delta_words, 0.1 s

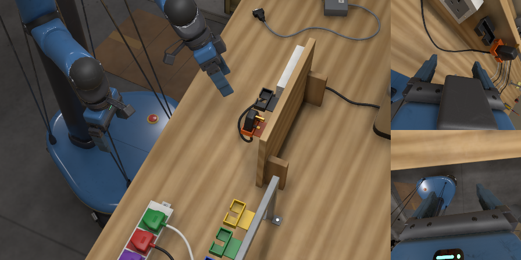R -259 1260 847, 11 99 -2, -35 2 -94, 94. L 25 1197 950, 46 84 -29, 5 -35 -93, 87. Base. Camera 2241, -3 83 56, 100 4 0

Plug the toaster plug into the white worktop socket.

R right 0 L right 4 up 24 near 53 tipaway 7 cw 14 tipright 14 close 19 B500500500
